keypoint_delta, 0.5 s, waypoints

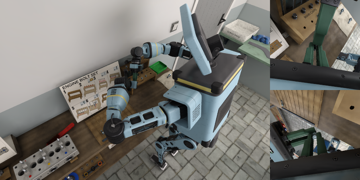R 53 816 776, -1 76 -65, 41 60 69, 11. L 48 833 752, 39 72 57, 92 -25 -32, 9. Base. Camera 1002, 5 76 65, 100 -7 0

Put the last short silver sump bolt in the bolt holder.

R500500500505506508496493493 L495492493517496495485504506 B500500500
